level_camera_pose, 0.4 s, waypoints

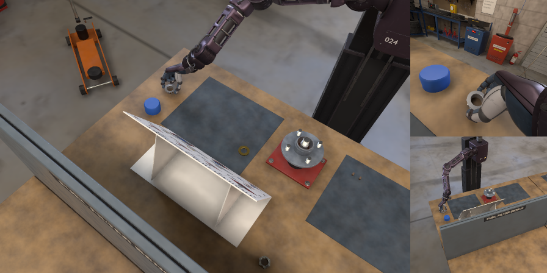R -129 962 846, -24 89 -39, -86 -1 50, 27, tips 13 13 104, 12 67 105, 5 36 62, -9 34 55, -18 33 50. Base. Camera 974, 0 84 55, 100 0 0
R468740462476589461414499550027t500500500i500500500m500500500r500500500l500500500 B500500500

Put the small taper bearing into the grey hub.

R468740462476589461414498550009t500506499i501492499r500500499l501500499
